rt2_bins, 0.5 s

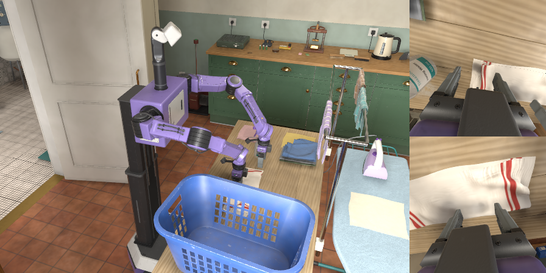R 482 -65 862, 0 0 -100, -2 -100 0, 75. L 564 171 875, 1 0 -100, -2 -100 0, 76. Base. Camera 761 -1435 2032, -27 80 -53, 95 31 -1

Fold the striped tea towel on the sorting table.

0 109 161 94 128 128 128 51 128 128 128 128 128 128 49 128 128 128
